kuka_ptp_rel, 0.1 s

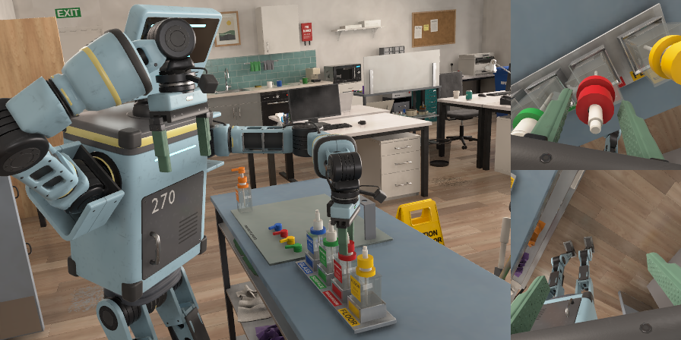R joints 146 50 -96 101 -55 112 -124, 361 -269 1335, 0 0 -100, 0 -100 0, 110. L joints 98 26 -91 82 -92 88 -120, 522 132 1010, -1 0 -100, 6 -100 0, 52. Torso joints 505. Base. Camera 886 -922 1515, -49 84 -25, 87 48 -9

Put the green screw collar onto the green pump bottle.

L: PTP_REL {A1 0.45, A2 0.03, A3 0.27, A4 0.09, A5 0.33, A6 0.52, A7 0.05}
